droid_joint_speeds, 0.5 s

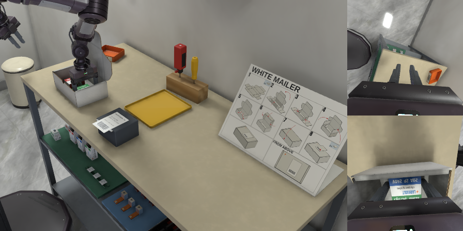R joints 66 39 -111 88 -53 -18 69, 410 -197 29, 0 -1 -100, -93 37 0, 87. L joints 79 65 -115 118 -36 -30 37, 440 221 157, 39 -12 -91, 92 1 39, 24. Torso joints 938. Base. Camera -609 -1214 886, 71 40 -58, 49 -87 1

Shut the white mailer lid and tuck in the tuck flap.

[0.25, 0.28, 0.13, 0.63, -0.23, -0.19, 0.24, 0.25, 0.00, 0.00, 0.00, 0.00, 0.00, 0.00, 0.00, 0.78, -0.001, 0.000, 0.000, 0.000]
